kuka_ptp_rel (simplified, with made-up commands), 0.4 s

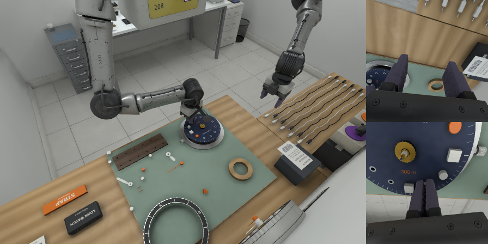R joints 18 22 -71 109 24 -94 57, 272 -38 71, 0 0 -100, 26 -97 0, 3. L joints 73 49 -105 107 70 -68 -22, 450 248 191, 0 1 -100, 100 9 0, 60. Torso joints 569. Base. Camera 736 -409 756, -52 37 -77, 56 83 2

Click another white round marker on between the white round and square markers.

R: PTP_REL {A1 -0.40, A2 -0.24, A3 -0.25, A4 -1.88, A5 -0.55, A6 1.74, A7 -0.50}
R: GRIP(6.6)
L: PTP_REL {A1 0.02, A2 0.08, A3 -0.01, A4 0.04, A5 0.01, A6 -0.02, A7 -0.04}
